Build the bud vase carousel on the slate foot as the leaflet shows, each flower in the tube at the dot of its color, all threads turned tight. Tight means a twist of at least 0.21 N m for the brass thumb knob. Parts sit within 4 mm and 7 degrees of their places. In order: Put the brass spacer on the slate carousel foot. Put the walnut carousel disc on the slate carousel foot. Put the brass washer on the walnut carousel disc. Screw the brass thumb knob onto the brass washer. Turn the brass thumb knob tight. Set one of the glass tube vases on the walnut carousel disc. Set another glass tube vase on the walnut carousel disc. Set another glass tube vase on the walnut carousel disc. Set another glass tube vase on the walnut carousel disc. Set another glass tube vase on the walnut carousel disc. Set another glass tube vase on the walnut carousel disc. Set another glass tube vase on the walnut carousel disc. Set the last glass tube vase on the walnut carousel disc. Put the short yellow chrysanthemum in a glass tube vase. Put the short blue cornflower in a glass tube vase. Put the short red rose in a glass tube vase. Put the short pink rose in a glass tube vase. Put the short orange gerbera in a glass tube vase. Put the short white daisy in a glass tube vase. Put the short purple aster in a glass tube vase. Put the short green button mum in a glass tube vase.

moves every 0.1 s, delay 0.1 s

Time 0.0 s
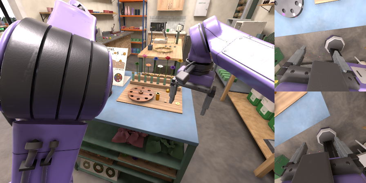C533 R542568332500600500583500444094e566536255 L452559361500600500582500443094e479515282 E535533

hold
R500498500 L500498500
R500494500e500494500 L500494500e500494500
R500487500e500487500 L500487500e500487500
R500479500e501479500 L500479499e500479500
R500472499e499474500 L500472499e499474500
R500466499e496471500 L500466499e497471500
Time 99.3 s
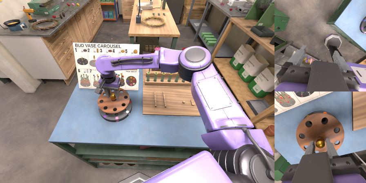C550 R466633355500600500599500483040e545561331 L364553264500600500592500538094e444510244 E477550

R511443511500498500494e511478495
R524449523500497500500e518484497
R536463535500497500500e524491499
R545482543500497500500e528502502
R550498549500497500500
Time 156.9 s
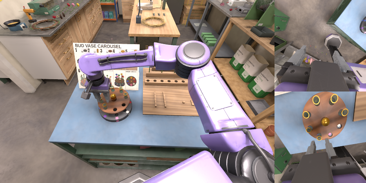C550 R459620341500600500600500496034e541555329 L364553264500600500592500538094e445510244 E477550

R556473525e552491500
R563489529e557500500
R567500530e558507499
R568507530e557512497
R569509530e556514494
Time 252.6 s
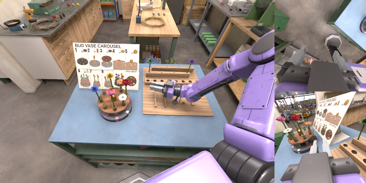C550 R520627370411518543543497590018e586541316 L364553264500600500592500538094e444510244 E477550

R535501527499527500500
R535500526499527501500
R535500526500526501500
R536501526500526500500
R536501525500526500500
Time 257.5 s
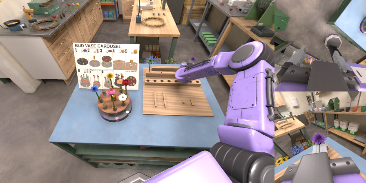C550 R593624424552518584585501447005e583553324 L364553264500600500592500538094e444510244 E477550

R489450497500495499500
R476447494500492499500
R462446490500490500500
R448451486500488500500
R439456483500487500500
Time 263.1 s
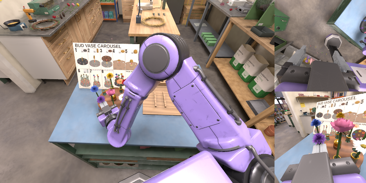C550 R454626341448518583584495554005e514539309 L364553264500600500592500538094e445510244 E477550

hold
hold
hold
hold
R500500500500500500513
hold
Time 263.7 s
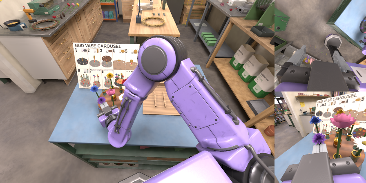C550 R454627341448518583584495554005e514541310 L364553264500600500592500538094e444510244 E477550

hold
hold
R505500493e502500502
R513499480e503500503
R523498464e499498498
R533498452500501500500e495499496
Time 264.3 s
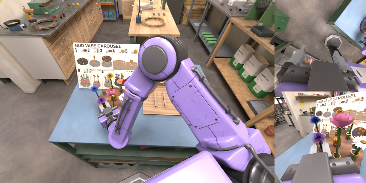C550 R455627339448518583584495554018e514541310 L364553264500600500592500538094e445510244 E477550

R541500450500504500500e490504495
R550505455500509501500e487513499
R554511477500514501500e490520505
R554517507500518501500e499522512
R552518534500520501500e512518520
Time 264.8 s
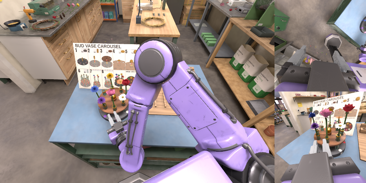C550 R471628322453518587588496548018e511544310 L364553264500600500592500538094e445510244 E477550

R550514551500519501500e524510523
R549506557500517501500e533499523
R549498558500514500500
R548490557500512500500
R547483556500509500500
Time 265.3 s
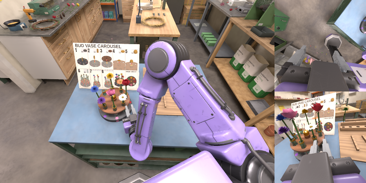C550 R490633339475518595596497526018e520546318 L364553264500600500592500538094e445510244 E477550

R545479556500507501500
R544478557500506501500e569477506
R541480559500506501500
R538483562500506501500
R533488565500506501500
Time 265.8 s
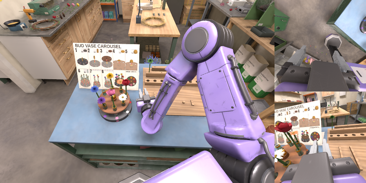C550 R508625362485518597599498516018e544538322 L364553264500600500592500538094e444510244 E477550

R528493567500506501500
R523499569500507501500
R517504571500508501500
R513509572500508501500e511526513
R509512571500508501500e504531515
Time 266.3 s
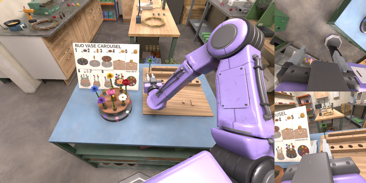C550 R518623389493517598600499507018e560539324 L364553264500600500592500538094e444510244 E477550

R507513563500507501500
R504512551500506500500
R502509534499504500500
R500506519
hold
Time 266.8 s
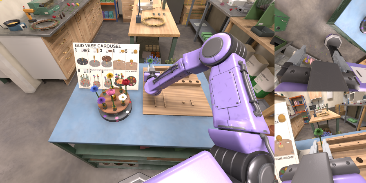C550 R522627412503517598600500497018e560550329 L364553264500600500592500538094e444510244 E477550

hold
R499500501
hold
hold
hold
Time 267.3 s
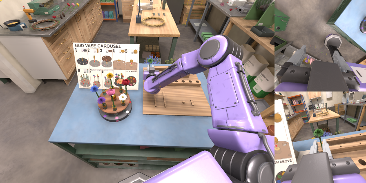C550 R521628414503518598600500497018e559551329 L364553264500600500592500538094e444510244 E477550

hold
R500502513
R500505526
R501506534
R501507532
R501504523
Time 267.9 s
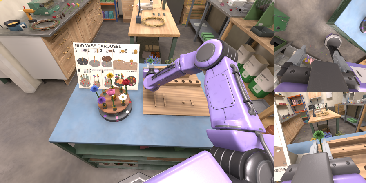C550 R521629422504518598600500497018e558554330 L364553264500600500592500538094e444510244 E477550

hold
hold
R500500501501500501489
R500500500
hold
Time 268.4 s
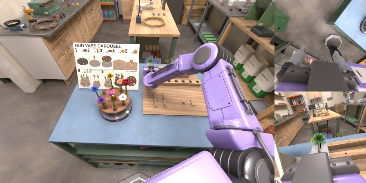C550 R522630426503517598600500497005e557557332 L364553264500600500592500538094e444510244 E477550

R500500500500500500500
hold
hold
R500489500
R500478500
R500468500
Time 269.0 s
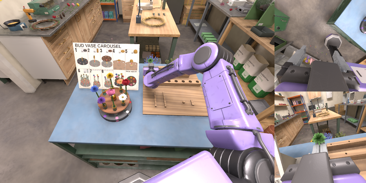C550 R522629426503517598600500497006e557557331 L364553264500600500592500538094e444510244 E477550

R501464499500501500500
R505459495500506500500e508474490
R511457490500512500500e505471488
R518456483500519500500e500469486
R525457476499523499500
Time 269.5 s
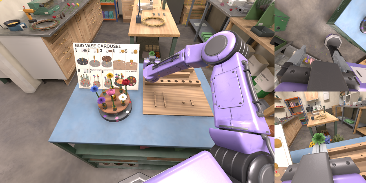C550 R523614425510517598599500490006e560548328 L364553264500600500592500538094e444510244 E477550

R529459471499526499500
R531460467499527499500
R533461466500527499500
R533462465500527499500
R533462465500527500500
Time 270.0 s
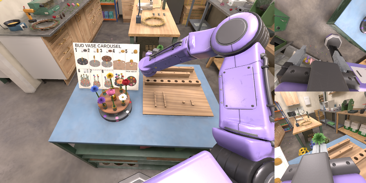C550 R535598414542517589591499458006e559535321 L364553264500600500592500538094e444510244 E477550

R532462464499528500500
R532461464499528500500
R531461463499528500500
R530461462500528500500
R529462463500527499500
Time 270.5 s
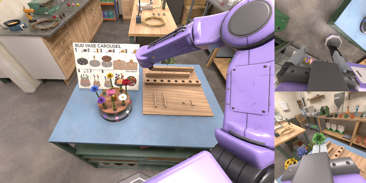C550 R547583400570518569570498429006e556525313 L364553264500600500592500538094e444510244 E477550

R526466467500524499500
R522471472500520500500
R514480481500514500500e497492492
hold
R503496496
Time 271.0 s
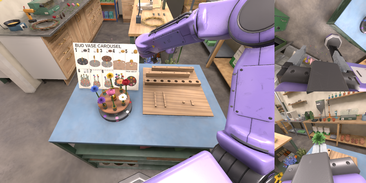C550 R556571389586518547548498412006e554519307 L364553264500600500592500538094e444510244 E477550

hold
hold
hold
hold
B500500505
B500500515
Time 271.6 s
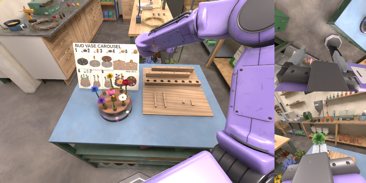C550 R557571388587518545546498411006e553519307 L364553264500600500592500538094e445510244 E477550

B500500527
R498499500 B500500538
R497499499 L498501498 B500500547
R497499499 B500500555
L499500498 B500500562
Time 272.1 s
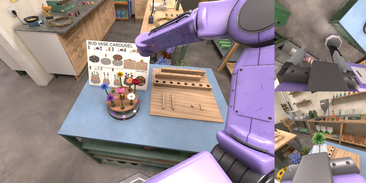C550 R556571388587518545546498411006e553519306 L364553264500600500592500538094e444510244 E477550

B500500569
R499500500 B500500574
L499500498 B500500577
B500500579
B500500580
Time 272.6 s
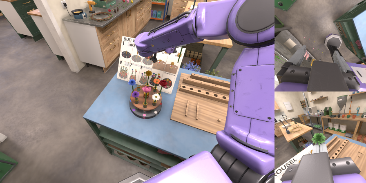C550 R556571388587518545546498411006e553519307 L364553264500600500592500538094e444510244 E477550

B500500579
B500500576
B500500572
B500500566
B500500559
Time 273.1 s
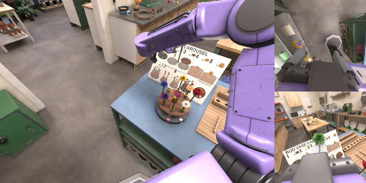C550 R556571388588518545546498411006e553519307 L364553264500600500592500538094e445510244 E477550

L501499501 B500500551
R502500500 B500500543
B500500533
B500500522
R502500500 L502500501 B500500511
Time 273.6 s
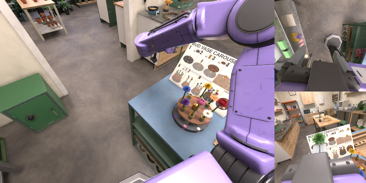C550 R556571388588518545546498411006e553519307 L364553264500600500592500538094e445510244 E477550

R503500500 L502500502
hold
hold
hold
hold
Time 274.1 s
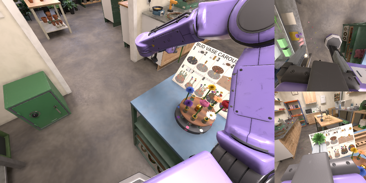C550 R556571388587518545546498411006e553519306 L364553264500600500592500538094e444510244 E477550

R500501498500501500500
R506506492500506500500
R512512484500511500500
R519519476500517500500
R523523470500522500500
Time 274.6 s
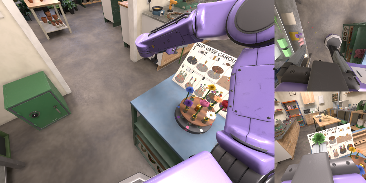C550 R558573386589518541542498409006e553519307 L364553264500600500592500538094e445510244 E477550

R525526466499525500500
R525527464499526500500
R524528464499526500500
R524528463500526500500
R524528463500526500500
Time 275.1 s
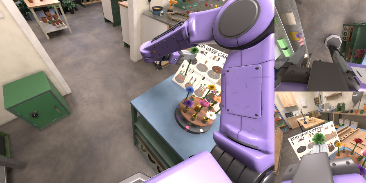C550 R568582374598518511512497401006e550523311 L364553264500600500592500538094e445510244 E477550

R524527464500526500500
R523528464499526500500
R521528466499525501500
R517527472499521501500
R512525480500516501500
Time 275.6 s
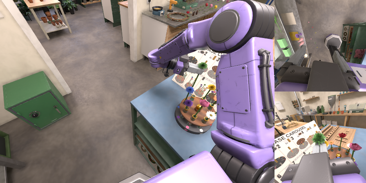C550 R577593360596518477477497403006e551528316 L364553264500600500592500538094e445510244 E477550

R507518488500510500500
R503511493
hold
hold
hold
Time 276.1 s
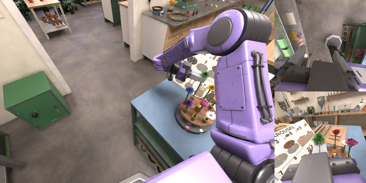C550 R580600354591518463463497407006e553532319 L364553264500600500592500538094e444510244 E477550

hold
hold
R501507502499500500500
R502515503498500500500
R501523505496500499500
R500528506495500499500
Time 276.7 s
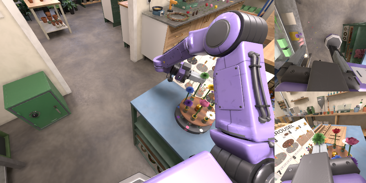C550 R580603355591518463463495407006e554533320 L364553264500600500592500538094e445510244 E477550

R499531505495500499500
R499533503496500499500
R500535499499500500500
R501536497502500500500
R501534496504500501500
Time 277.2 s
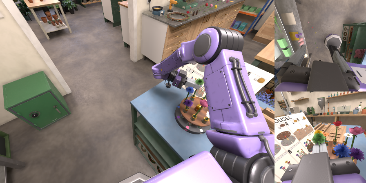C550 R580615356591514462463491408006e552543326 L364553264500600500592500538094e445510244 E477550

R502529497504500501500
R501525497504500502500e513517507
R501522498
R500515498502500501500
R501508499
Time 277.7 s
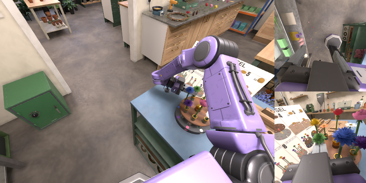C550 R580626355591517462462495407006e555551329 L364553264500600500592500538094e445510244 E477550

hold
hold
hold
R500500500500500500512
hold
hold
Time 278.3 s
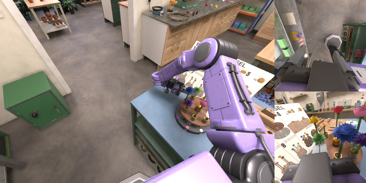C550 R581628355591518462463496407006e556552330 L364553264500600500592500538094e445510244 E477550

hold
R498500500
R489500504
R477499509500500500512
R463496515
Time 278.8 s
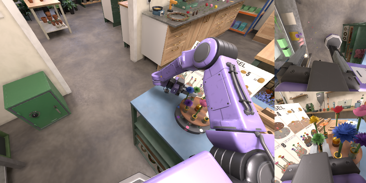C550 R580628355591518462463496407018e556553330 L364553264500600500592500538094e444510244 E477550

R453493519
R448491520
R448489520
R454490517500500501500
R462492514
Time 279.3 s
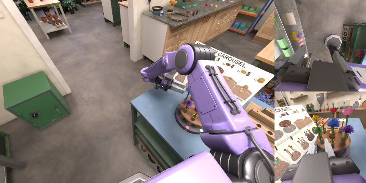C550 R563625362591517462462496407030e540556330 L364553264500600500592500538094e445510244 E477550

R475495509
hold
R495499502
hold
hold
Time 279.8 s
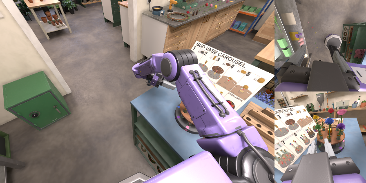C550 R553623366591518462462495407030e531560328 L364553264500600500592500538094e445510244 E477550

R500500500
hold
hold
hold
hold
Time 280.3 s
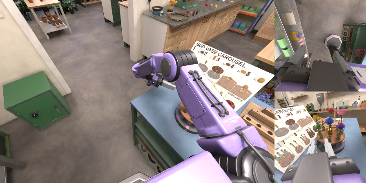C550 R553623366591518462462496407030e531560328 L364553264500600500592500538094e445510244 E477550

hold
hold
hold
hold
hold
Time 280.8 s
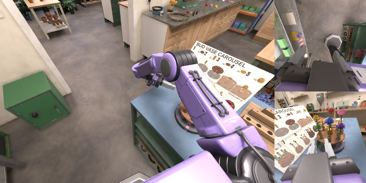C550 R553623366591518462462496407030e531560328 L364553264500600500592500538094e445510244 E477550

done
